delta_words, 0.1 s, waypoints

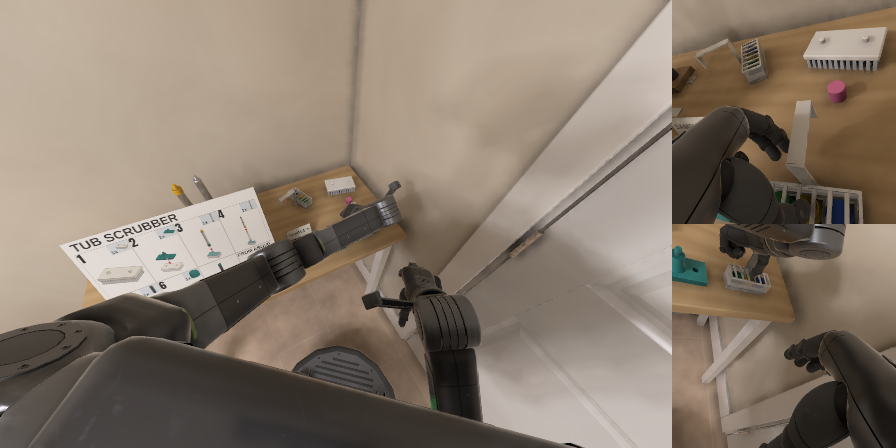R 159 527 189, 0 100 0, 21 0 98, 96, tips 15 -12 123, 21 106 124, 4 106 125, -13 107 122, -28 104 102. L 77 629 493, 15 97 21, 84 -1 -54, 48, tips 16 -16 124, 24 -79 125, 6 -79 125, -10 -40 66, -22 -39 60. Base. Head 12 52. Camera 1437, 0 79 61, 100 0 0

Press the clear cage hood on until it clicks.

R away 1 tipaway 0 L left 2 down 11 near 1 tipleft 1 open 1t499501500i500500500m500500500r500500500l500500500 B500500500 E503499
